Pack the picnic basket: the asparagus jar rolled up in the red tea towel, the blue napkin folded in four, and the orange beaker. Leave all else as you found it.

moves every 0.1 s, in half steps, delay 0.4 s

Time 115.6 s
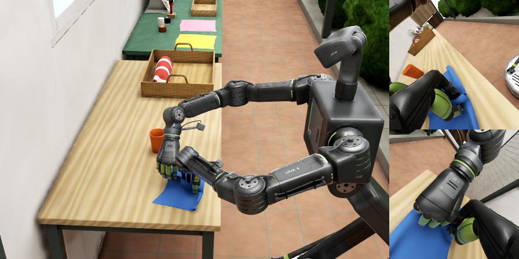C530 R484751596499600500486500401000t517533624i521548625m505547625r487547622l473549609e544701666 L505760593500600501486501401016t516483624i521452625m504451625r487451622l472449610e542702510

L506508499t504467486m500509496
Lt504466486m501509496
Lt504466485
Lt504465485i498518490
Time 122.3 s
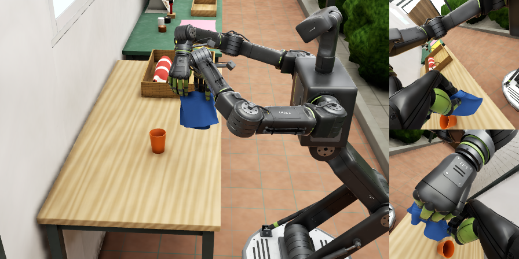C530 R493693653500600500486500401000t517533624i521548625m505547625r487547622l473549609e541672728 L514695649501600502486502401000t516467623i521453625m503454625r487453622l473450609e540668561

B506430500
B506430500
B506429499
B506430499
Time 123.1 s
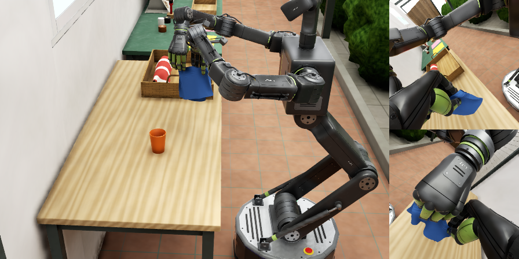C530 R489693713500600500486500401000t517533624i521548625m505547625r487547622l473549609e538672788 L511695709501600502486502401000t516467623i521453625m503454625r487453622l473450609e537668621

B505437499
B505439499
B505441500
B505444500
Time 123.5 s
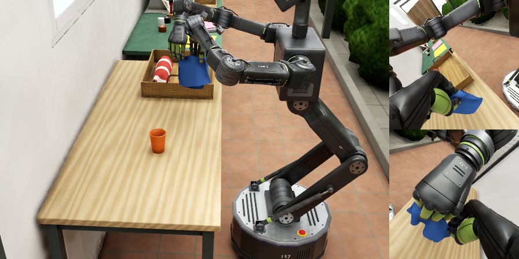C530 R488693743500600500485500401000t517533624i521548625m505547625r487547622l473549609e536672818 L509695739501600502486502401000t516467623i521453625m503454625r487453622l473450609e535668651

B505447500
B504450500
B504455500
B503459499
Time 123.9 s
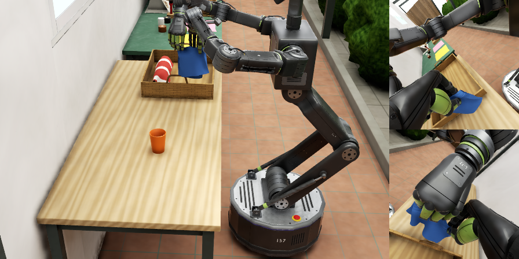C530 R486693770500600500485500401000t517533624i521548625m505547625r487547622l473549609e535672845 L508695767501600502486502401000t516467623i521453625m503454625r487453622l473450609e533668678

B503462499
B503467500
B503472500
B502476500
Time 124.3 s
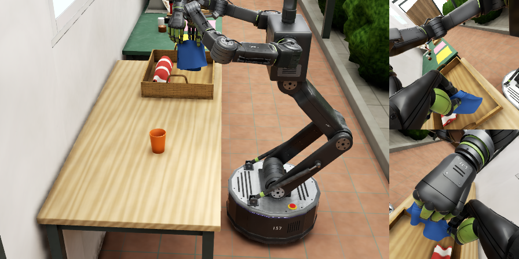C530 R485693795500600500485500401000t517533624i521548625m505547625r487547622l473549609e534672872 L506695791501600502486502401000t516467623i521453625m503454625r487453622l473450609e531668705

B501480500
B501485500
B501490500
B501495500
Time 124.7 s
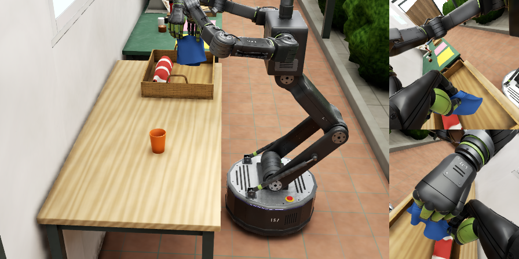C530 R484693809500600500485500401000t517533624i521548625m505547625r487547622l473549609e533672884 L505695805501600502485502401000t516467623i521453625m503454625r487453622l473450609e531668718

hold
hold
hold
hold
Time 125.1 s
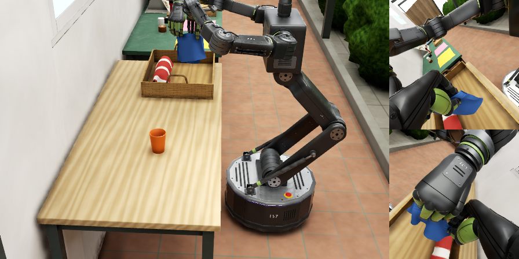C530 R484693814500600500485500401000t517533624i521548625m505547625r487547622l473549609e533672889 L505695811501600502485502401000t516467623i521453625m503454625r487453622l473450609e530668722

hold
hold
hold
hold
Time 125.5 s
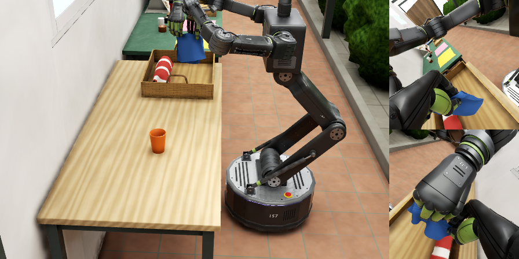C530 R483693814500600500485500401000t517533624i521548625m505547625r487547622l473549609e533672889 L505695810501600502486502401000t516467623i521453625m503454625r487453622l473450609e530668722

hold
hold
hold
hold
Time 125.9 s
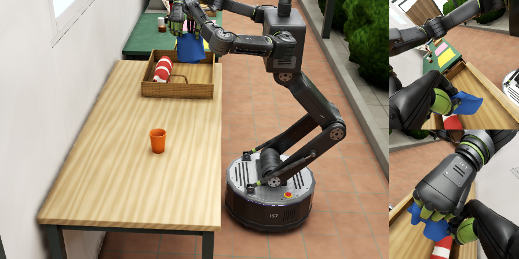C530 R484693814500600500485500401000t517533624i521548625m505547625r487547622l473549609e533672889 L505695811501600502485502401000t516467623i521453625m503454625r487453622l473450609e530668723

hold
hold
hold
hold
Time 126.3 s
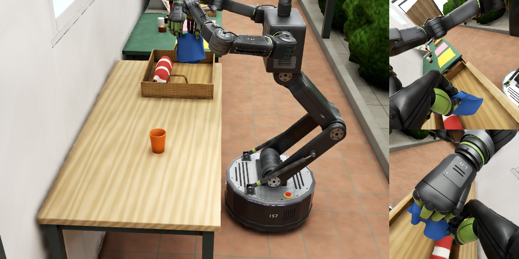C530 R484693814500600500485500401000t517533624i521548625m505547625r487547622l473549609e533672889 L505695811501600502485502401000t516467623i521453625m503454625r487453622l473450609e530668723

R503498503 L503498503
R507500524504498499500 L506500526504498499500
R511504550511496498500 L510504554511496498500
R515506576515496499500 L516508580515496499500
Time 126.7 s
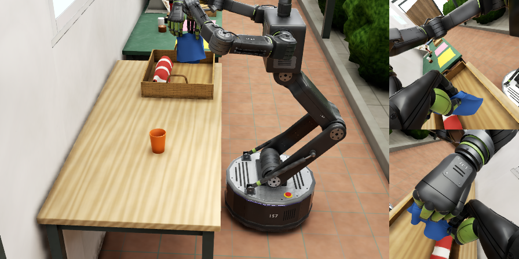C530 R484693814500600500485500401000t517533624i521548625m505547625r487547622l473549609e533672889 L505695811501600502485502401000t516467623i521453625m503454625r487453622l473450609e530668723

R516508594516496500500 L518510597516496500500e484510548
R519508599519494498500 L520510604519494498500
R519510599519494496500e529492544 L520510604521494499500
R518510597519494498500e527494541 L518510603521494499500
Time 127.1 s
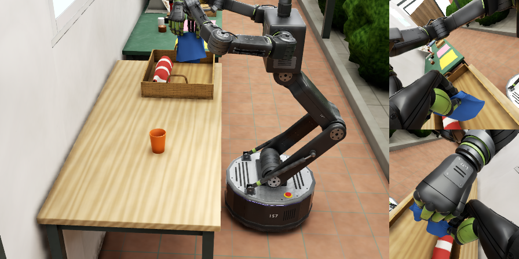C530 R485694822500600505487505401000t517533624i521548625m505547625r487547622l473549609e534672892 L506695818501600507487507401000t516467623i521453625m503454625r487453622l473451609e529669725

R518508595519494498500e527500540 L519508601521494499500t503466484
R518512595521494499500e525500535 L519510601521494499500
R519518591521496497500 L517518599521494499500
R516534578523496497500 L515534584523494499500
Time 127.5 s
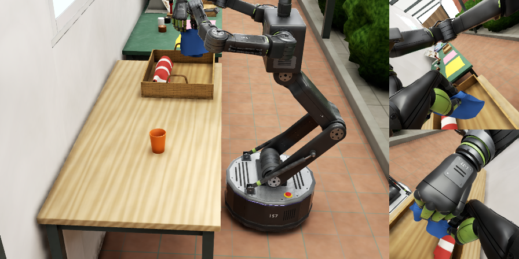C530 R488696844501598519491519402000t517533624i521548625m505547625r487547622l473549609e539671902 L510698842502598520491520403000t516467623i521453625m503454625r487453622l473451609e525672737

R513554559527496498500 L511554564527496498500
R506572526527498498500 L505572530527496498500e499580504
R502580499523500497500 L502582500525498500500e503584478
R500578482521500499500 L498580481522498501500e508584469
